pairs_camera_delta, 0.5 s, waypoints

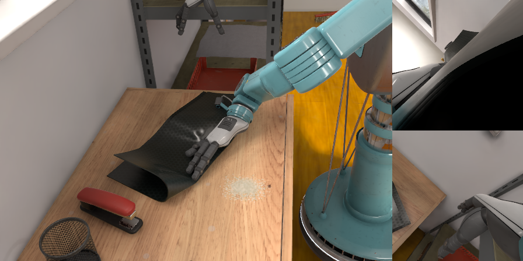R 13 -284 1129, 8 80 60, -98 -6 20, 96, tips 15 -12 123, 21 106 124, 4 106 125. L 41 98 962, -15 95 27, 52 -15 84, 30, tips 56 -104 74, 26 -144 97, 4 -153 102. Camera 1411, -8 -80 -60

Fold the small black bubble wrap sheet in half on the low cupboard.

R: position x=+0 y=+0 z=+0 | L: position x=+0 y=+12 z=+9 rotation rx=-0.3 ry=-0.2 rz=+0.3 grip=-1 index index_x=+1 index_y=+1 index_z=-1 middle middle_x=+0 middle_y=+0 middle_z=+0
